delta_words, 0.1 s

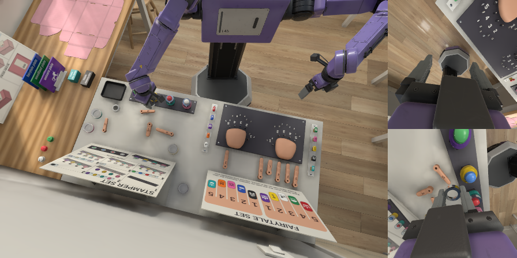R -224 898 402, 0 100 -1, 38 1 92, 38. L 480 819 410, 0 100 0, -93 0 -38, 94. Base. Camera 984, -2 96 29, 100 3 0

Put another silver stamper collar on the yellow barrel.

R left 1 up 5 away 49 tipaway 1 ccw 28 close 10 L right 0 tipaway 0 B500500500
